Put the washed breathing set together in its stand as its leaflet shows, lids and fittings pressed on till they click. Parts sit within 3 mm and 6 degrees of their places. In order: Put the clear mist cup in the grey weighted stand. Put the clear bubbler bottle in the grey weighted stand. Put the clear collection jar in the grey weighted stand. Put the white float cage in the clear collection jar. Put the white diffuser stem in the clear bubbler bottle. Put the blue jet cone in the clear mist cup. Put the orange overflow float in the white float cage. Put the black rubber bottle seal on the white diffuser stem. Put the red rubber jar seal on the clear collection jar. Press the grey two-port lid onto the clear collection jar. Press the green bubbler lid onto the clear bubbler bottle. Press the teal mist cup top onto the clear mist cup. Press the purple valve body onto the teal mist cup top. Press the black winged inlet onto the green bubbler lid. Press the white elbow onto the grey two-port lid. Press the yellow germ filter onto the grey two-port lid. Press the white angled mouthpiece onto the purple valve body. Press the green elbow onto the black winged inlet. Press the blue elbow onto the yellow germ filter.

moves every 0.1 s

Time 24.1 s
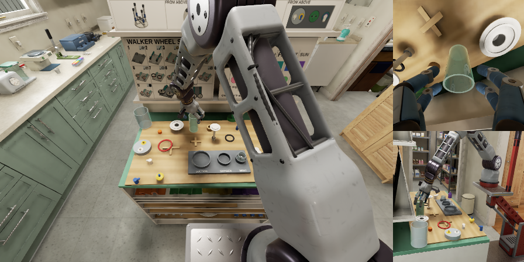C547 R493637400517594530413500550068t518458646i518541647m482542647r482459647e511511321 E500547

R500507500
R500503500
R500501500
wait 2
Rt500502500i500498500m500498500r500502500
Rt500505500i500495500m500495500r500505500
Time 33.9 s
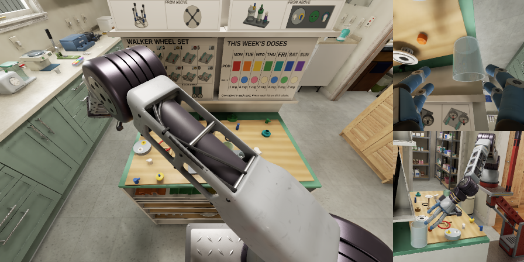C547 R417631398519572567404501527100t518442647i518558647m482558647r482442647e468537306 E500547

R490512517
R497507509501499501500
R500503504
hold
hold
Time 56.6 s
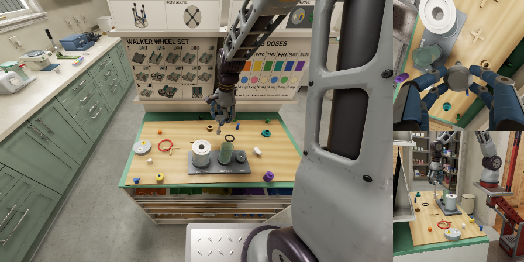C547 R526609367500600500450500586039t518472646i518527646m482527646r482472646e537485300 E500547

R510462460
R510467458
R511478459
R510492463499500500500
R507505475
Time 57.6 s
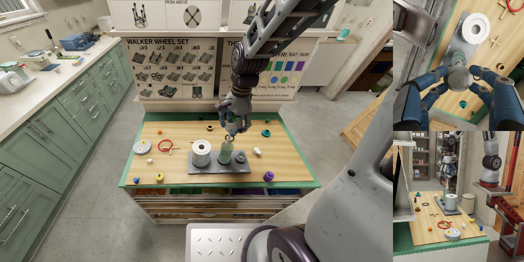C547 R532600345500600499450501586039t518472646i518527646m482527646r482472646e542473276 E500547

R500501500
R500506500
R501513500
R501520500
R500524500
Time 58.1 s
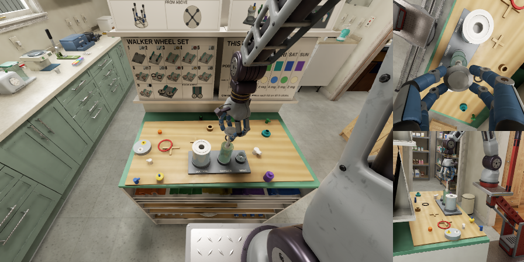C547 R533607345500600499450501586039t518472646i518527646m482527646r482472646e541475280 E500547

R500526500
R500527499
R500527500
R500526500501500500500
R500524500
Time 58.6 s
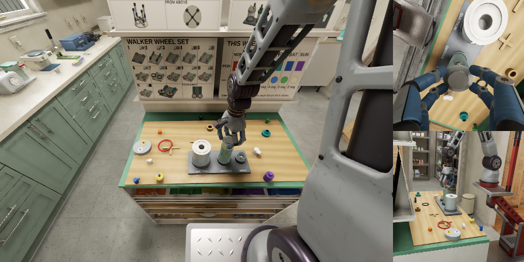C547 R533621345500600499450500586039t518472646i518527646m482527646r482472646e540480292 E500547

R500521499
R500516500
R500510500
R500507500
R500505500
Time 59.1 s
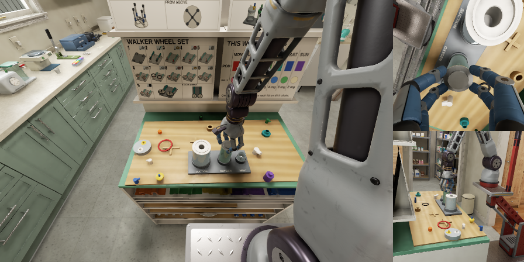C547 R532628345500600499450500586039t518472646i518527646m482527646r482472646e539483298 E500547

R500503500
hold
R500501500
hold
Rt500505499i500491498m500493498r500509498
Rt500502500i500497500m500497500r500503500
Rt500499500i500501500m500501500r500499500
hold
Rt500499500i500501500m500501500r500499500
Rt500499500m500501500
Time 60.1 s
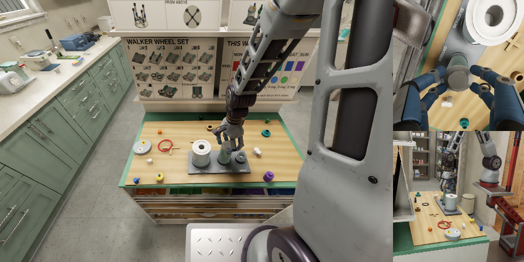C547 R533629345500600500450500586043t519470646i518529646m482529646r482470647e539484299 E500547

Rt500497500i500503500m500503500r500497500
Rt500492500i500508500m500508500r500493500
Rt500492500i500509500m500509500r500491500
Rt500495500r500494500
Ri500503500m500503500
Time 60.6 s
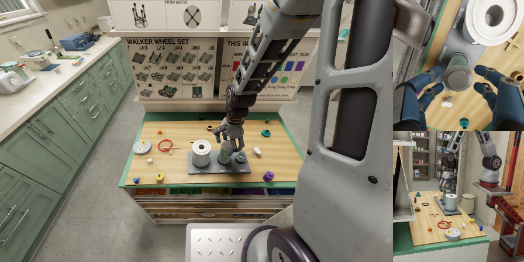C547 R533629345500600500450500586059t519462646i518537647m482537646r482462647e539484299 E500547

hold
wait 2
R500492500t500503500i500497500m500497500r500504500
R500482500t500507500i500493500m500493500r500507500
R500467502t500510500i500490500m500490500r500510500
R502461508t500511500i500488500m500489500r500511500
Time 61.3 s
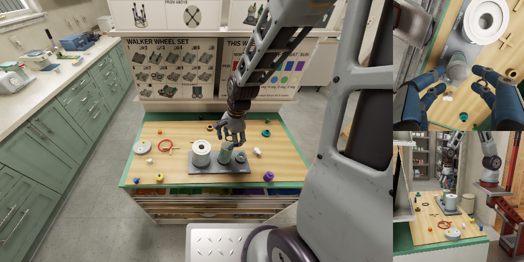C547 R533618345500600500450500586044t519470647i518530647m482531646r482469647e540480292 E500547

R506476526502502497500t500501500i500498500m500499500r500502500
R510501544503505493500t500505499i500493499m500493499r500507499
R512520552504507490500t500501500i500499500m500499500r500501500
R512529551506507488500t500504500i500495500m500496500r500505500
R512535549507508487500t500499500i500499500m500500501r500501500
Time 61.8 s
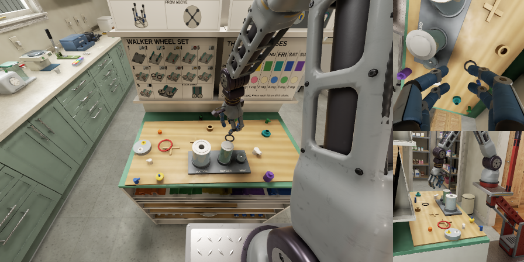C547 R538621366513599505458501591034t519475646i518525646m482525646r482475646e538487303 E500547

R512537547506508487500t500503499i500494499m500494499r500506499
R513538547506508487500t500501500i500499500m500499500r500501500
R514538546506508487500t500500501m500499500
R515536542505506489500t500503500i500495499m500495499r500505499
R515532536504505491500t500500501i500500501m500499500r500500501
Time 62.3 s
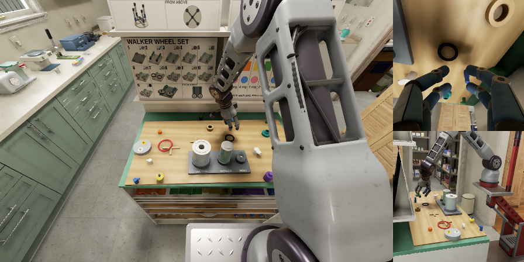C547 R547642392537592510472500596027t519477646i518520646m482521646r482480646e533508326 E500547

R515524526t500502500i500498500m500498500r500502500
R512515517501501498500i500503501m500502501r500498501
R508506508t500501500i500502500
hold
Rr500499500
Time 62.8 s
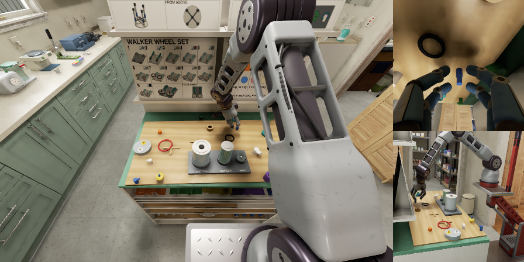C547 R551647399540591511474500597028t519478647i518522647m482522647r482478647e534517333 E500547

hold
R500501500
R504501501
R510502503
R517502505
R521503507
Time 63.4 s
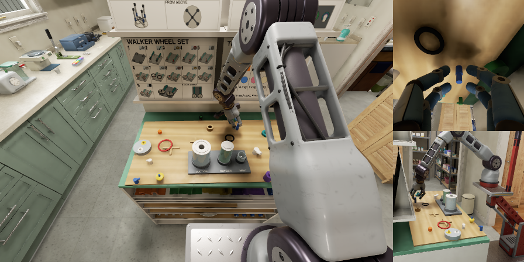C547 R555648400540591511474500597028t519478647i518522647m482522647r482478647e537518333 E500547

R521503507
R517503505
R512502503
R508501502
R504500501
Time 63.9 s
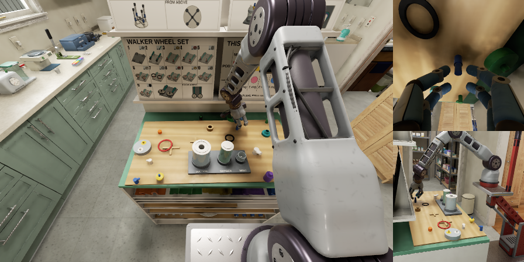C547 R563649402540591511474500597028t519478647i518522647m482522647r482478647e541520335 E500547

hold
hold
Rt500502500i500498500m500498500r500502500
R500501501t500506500i500495500m500495500r500506500
Rt500509500i500492500m500491500r500509500
Rt500505500i500493500m500495500r500505500
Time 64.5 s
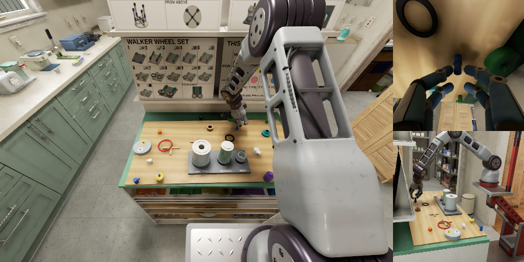C547 R564650403540591511474500597016t519485647i518517647m482516647r482484647e542520335 E500547

Rt500505500i500495500m500495500r500506500
Rt500504500i500495500m500495500r500505500
Rt500504498i500495498m500494498r500506498
Rt500506497i500490496m500491496r500509496
R500500499t500509496i500487494m500489495r500511495
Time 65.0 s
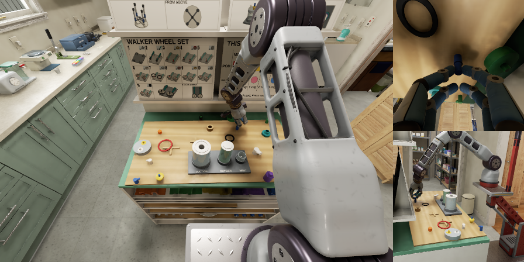C547 R564649403540591511474500597009t519488646i518513646m482507644r482493644e542520335 E500547

R496496495r500508496
R493492489t500510496i500487495m500493497r500507497
R490487478
R489485466
R490481456501500500500
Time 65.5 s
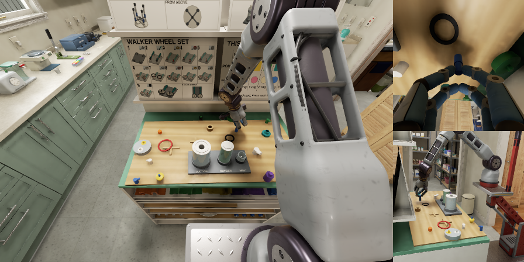C547 R560644391540591512474499597008t519489646i518513646m482506644r482494644e539512330 E500547

R492480451
R494480447
R495481447500500501500
R497481447
R497483447500500500500
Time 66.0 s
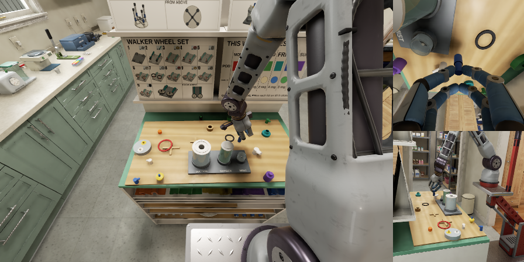C547 R557633363540591513473497596008t519489646i518513646m482506644r482494644e538494313 E500547

R498487451500500500500
R499491457
R499498468
R499503480
R500503491500501500500
